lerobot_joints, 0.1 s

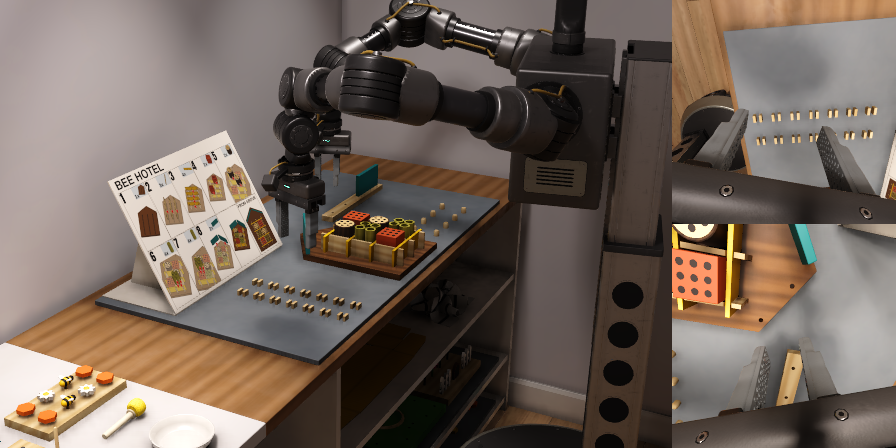R joints 104 12 -120 80 -65 18 -122, 595 -146 896, 1 0 -100, 98 18 1, 30. L joints 117 45 -121 105 -74 15 27, 510 361 959, 0 0 -100, 87 -50 0, 68. Torso joints 697. Base. Camera -36 2057 1681, 25 -90 -36, -96 -27 0
{"right_j1.pos": 104.5, "right_j2.pos": 11.8, "right_j3.pos": -120.5, "right_j4.pos": 80.2, "right_j5.pos": -65.0, "right_j6.pos": 18.2, "right_j7.pos": -121.8, "right_grip.pos": 27, "left_j1.pos": 116.8, "left_j2.pos": 45.5, "left_j3.pos": -121.5, "left_j4.pos": 105.0, "left_j5.pos": -73.8, "left_j6.pos": 14.8, "left_j7.pos": 26.6, "left_grip.pos": 61, "t1.pos": 697.4, "forward.pos": 0.0, "left.pos": 0.0, "turn_left.pos": 0.0}

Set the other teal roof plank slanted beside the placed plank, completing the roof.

{"right_j1.pos": 104.6, "right_j2.pos": 19.3, "right_j3.pos": -121.4, "right_j4.pos": 84.2, "right_j5.pos": -65.1, "right_j6.pos": 16.4, "right_j7.pos": -121.2, "right_grip.pos": 27, "left_j1.pos": 116.7, "left_j2.pos": 45.4, "left_j3.pos": -121.5, "left_j4.pos": 105.0, "left_j5.pos": -73.8, "left_j6.pos": 14.8, "left_j7.pos": 26.6, "left_grip.pos": 61, "t1.pos": 697.4, "forward.pos": 0.0, "left.pos": 0.0, "turn_left.pos": 0.0}
